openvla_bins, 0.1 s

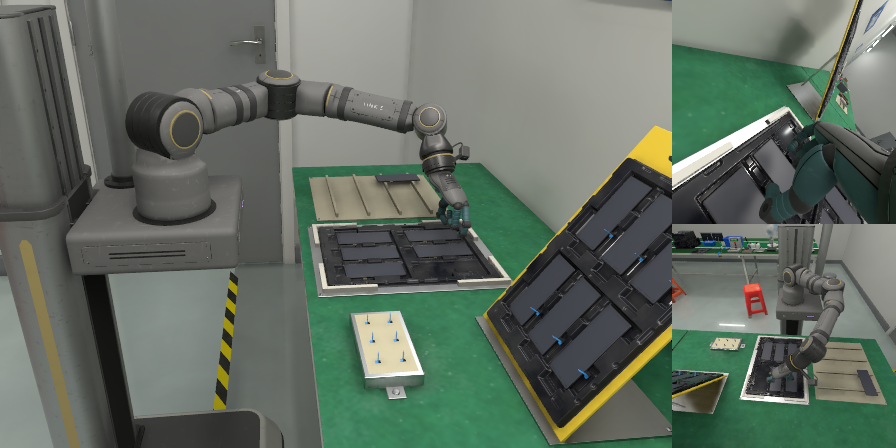R 224 15 1089, -1 91 42, 28 41 -87, 31, tips 12 10 91, 13 70 92, 5 37 60. Base. Camera 497, 1 -91 -42

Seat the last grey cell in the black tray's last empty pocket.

127 121 143 128 96 114 102 128 128 128 128 128 128 128 128 128 128 128 128
